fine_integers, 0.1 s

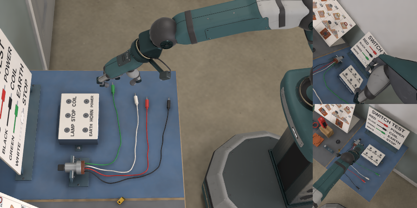R 684 -36 1155, 1 -6 -100, 100 0 1, 38, tips 16 10 118, 15 81 114, 6 44 75. Camera 773 669 2285, -14 -48 -87, -98 17 6
68417,-3642,115512,21876,21893,-594,3786,1554,959,11764,1520,8125,11440,578,4364,7458

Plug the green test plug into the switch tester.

68441,-7604,110610,21605,21621,-1026,2431,1654,2059,10664,1720,7125,10740,576,4364,7447
